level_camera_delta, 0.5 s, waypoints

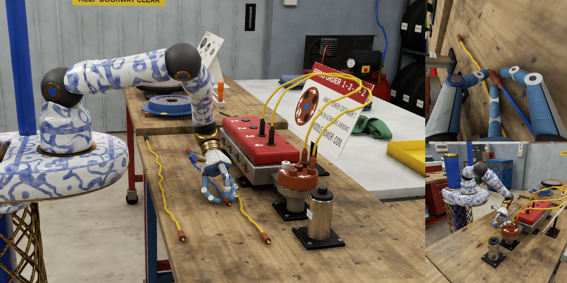R 50 602 1311, 26 65 -72, -22 76 61, 26, tips 0 -23 147, 20 5 145, -19 6 144. Base. Camera 1437, 1 31 95, 100 -2 0

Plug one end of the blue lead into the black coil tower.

R501504498500500500494t500505498i493503499m505502500 B500500500
